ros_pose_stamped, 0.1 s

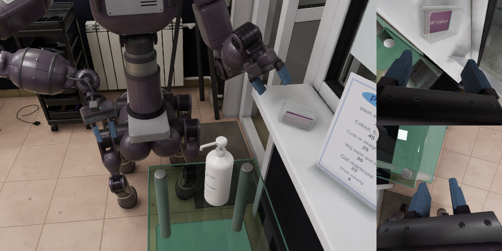R 532 -135 871, 55 18 -81, 33 -94 2, 34. L 502 400 975, 47 47 -75, 54 52 66, 85. Camera 1250 -7 1480, -76 14 -64, 18 98 0
right_pose: {position: {x: 0.5316, y: -0.1347, z: 0.8707}, orientation: {x: -0.938, y: -0.165, z: -0.303, w: 0.042}}
right_gripper: {position: 0.0341}
left_pose: {position: {x: 0.5016, y: 0.4004, z: 0.9748}, orientation: {x: 0.365, y: 0.862, z: 0.327, w: 0.132}}
left_gripper: {position: 0.0848}

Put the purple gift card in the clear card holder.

right_pose: {position: {x: 0.5316, y: -0.1346, z: 0.8707}, orientation: {x: -0.938, y: -0.165, z: -0.303, w: 0.042}}
right_gripper: {position: 0.0741}
left_pose: {position: {x: 0.4986, y: 0.3804, z: 0.9864}, orientation: {x: 0.376, y: 0.846, z: 0.347, w: 0.145}}
